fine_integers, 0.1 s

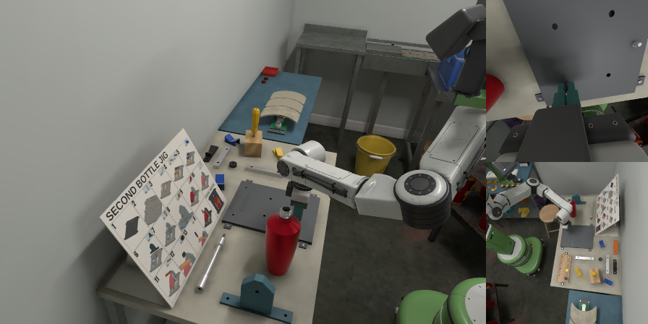R 721 104 48, 0 -1 -100, -1 -100 1, 6. Base. Camera 687 931 797, 21 -80 -57, -96 -29 4
72127,10433,4828,31333,-138,69,646,0,0,0

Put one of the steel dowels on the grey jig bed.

72132,10439,3673,31355,-138,103,0,4,-12,-4
